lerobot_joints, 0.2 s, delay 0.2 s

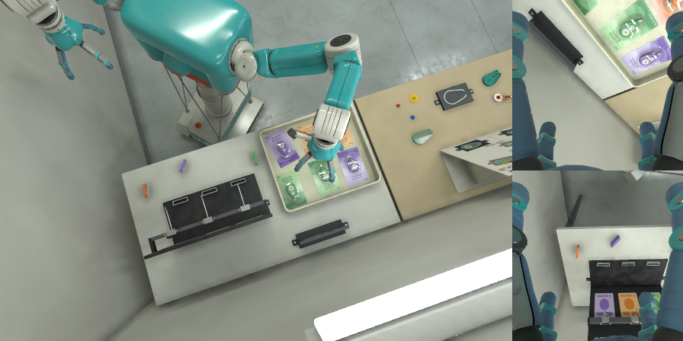R joints 149 41 -84 66 142 -115 -22, 330 -67 498, 0 0 -100, -1 100 0, 126, tips 0 -73 123, 72 0 123, 0 72 123, -72 0 123. L joints 61 132 -36 92 114 -106 46, 252 615 375, 14 17 -98, -57 -79 -22, 126, tips 0 73 123, 73 0 123, 0 -73 123, -73 0 123. Torso joints 334. Base. Camera 483 527 1201, -13 -7 -99, -48 88 0
{"right_j1.pos": 148.7, "right_j2.pos": 41.2, "right_j3.pos": -84.3, "right_j4.pos": 66.2, "right_j5.pos": 142.2, "right_j6.pos": -115.4, "right_j7.pos": -22.4, "right_grip.pos": 100, "right_thumb_x.pos": 0.0, "right_thumb_y.pos": -72.6, "right_thumb_z.pos": 123.2, "right_index_x.pos": 72.4, "right_index_y.pos": 0.0, "right_index_z.pos": 123.3, "right_middle_x.pos": 0.0, "right_middle_y.pos": 72.4, "right_middle_z.pos": 123.3, "right_ring_x.pos": -72.4, "right_ring_y.pos": 0.0, "right_ring_z.pos": 123.3, "left_j1.pos": 61.4, "left_j2.pos": 132.4, "left_j3.pos": -35.9, "left_j4.pos": 92.0, "left_j5.pos": 114.3, "left_j6.pos": -106.5, "left_j7.pos": 45.6, "left_grip.pos": 100, "left_thumb_x.pos": 0.0, "left_thumb_y.pos": 72.5, "left_thumb_z.pos": 123.4, "left_index_x.pos": 72.7, "left_index_y.pos": 0.0, "left_index_z.pos": 123.2, "left_middle_x.pos": 0.0, "left_middle_y.pos": -72.6, "left_middle_z.pos": 122.9, "left_ring_x.pos": -73.2, "left_ring_y.pos": 0.0, "left_ring_z.pos": 123.1, "t1.pos": 334.4, "forward.pos": 0.0, "left.pos": 0.0, "turn_left.pos": 0.0}

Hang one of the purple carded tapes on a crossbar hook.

{"right_j1.pos": 148.5, "right_j2.pos": 41.1, "right_j3.pos": -84.4, "right_j4.pos": 65.9, "right_j5.pos": 142.0, "right_j6.pos": -115.5, "right_j7.pos": -22.6, "right_grip.pos": 100, "right_thumb_x.pos": 0.0, "right_thumb_y.pos": -72.5, "right_thumb_z.pos": 123.2, "right_index_x.pos": 72.3, "right_index_y.pos": 0.0, "right_index_z.pos": 123.3, "right_middle_x.pos": 0.0, "right_middle_y.pos": 72.3, "right_middle_z.pos": 123.3, "right_ring_x.pos": -72.3, "right_ring_y.pos": 0.0, "right_ring_z.pos": 123.3, "left_j1.pos": 61.1, "left_j2.pos": 132.1, "left_j3.pos": -35.6, "left_j4.pos": 92.0, "left_j5.pos": 114.2, "left_j6.pos": -106.5, "left_j7.pos": 46.0, "left_grip.pos": 100, "left_thumb_x.pos": 0.0, "left_thumb_y.pos": 73.0, "left_thumb_z.pos": 122.6, "left_index_x.pos": 73.1, "left_index_y.pos": 0.0, "left_index_z.pos": 123.3, "left_middle_x.pos": 0.0, "left_middle_y.pos": -72.3, "left_middle_z.pos": 123.6, "left_ring_x.pos": -72.8, "left_ring_y.pos": 0.0, "left_ring_z.pos": 123.2, "t1.pos": 334.4, "forward.pos": -26.6, "left.pos": -0.4, "turn_left.pos": 6.3}
